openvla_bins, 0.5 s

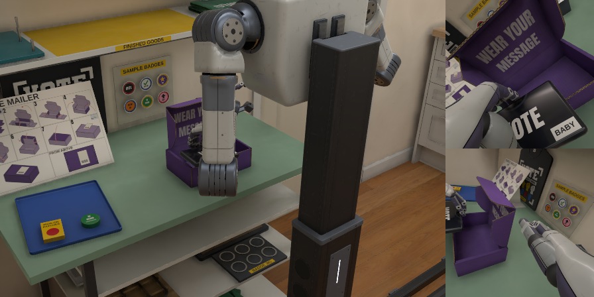R 147 -184 1943, -18 98 7, -98 -18 9, 29, tips 56 104 74, 27 143 97, 4 153 102, -18 145 97, -40 123 85. L -42 11 1735, -1 88 47, 57 39 -72, 96, tips 14 12 123, 21 -102 126, 4 -99 126, -13 -101 122, -28 -97 106. Base. Camera 1766, 0 -88 -47

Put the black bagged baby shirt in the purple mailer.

128 128 128 128 128 128 76 128 128 128 128 128 128 128 128 128 128 128 128 128 128 128 128 106 189 127 126 127 218 128 128 128 128 128 128 128 128 128 128 128 128 128 128 128 128 128 128
